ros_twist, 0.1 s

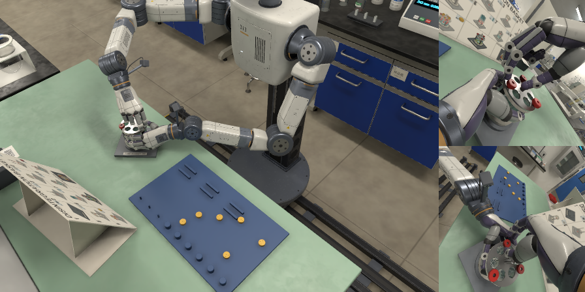R 583 -126 136, 0 0 -100, 26 97 0, 27, tips 15 26 124, 24 68 126, 6 68 125, -10 40 66, -22 39 59. L 591 -164 78, 20 -96 -19, -98 -20 0, 77, tips 15 -1 125, 21 -93 126, 4 -94 126, -13 -94 122, -27 -89 109. Base. Camera 971 774 1008, -43 -52 -74, -73 68 -6

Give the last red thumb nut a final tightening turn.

right_twist: {linear: {x: 0.003, y: 0.003, z: -0.034}, angular: {x: 0.00, y: 0.00, z: 0.00}}
right_gripper: {position: 0.027}
right_thumb: {thumb_x: 0.000, thumb_y: 0.000, thumb_z: 0.000}
right_index: {index_x: 0.000, index_y: 0.000, index_z: 0.000}
right_middle: {middle_x: 0.000, middle_y: 0.000, middle_z: 0.000}
right_ring: {ring_x: 0.000, ring_y: 0.000, ring_z: 0.000}
right_little: {little_x: 0.000, little_y: 0.000, little_z: 0.000}
left_twist: {linear: {x: 0.000, y: 0.000, z: 0.000}, angular: {x: 0.00, y: 0.00, z: 0.00}}
left_gripper: {position: 0.062}
left_thumb: {thumb_x: 0.000, thumb_y: 0.000, thumb_z: 0.000}
left_index: {index_x: 0.000, index_y: 0.000, index_z: 0.000}
left_middle: {middle_x: 0.000, middle_y: 0.000, middle_z: 0.000}
left_ring: {ring_x: 0.000, ring_y: 0.000, ring_z: 0.000}
left_little: {little_x: 0.000, little_y: 0.000, little_z: 0.000}
cmd_vel: {linear: {x: 0.000, y: 0.000}, angular: {z: 0.00}}
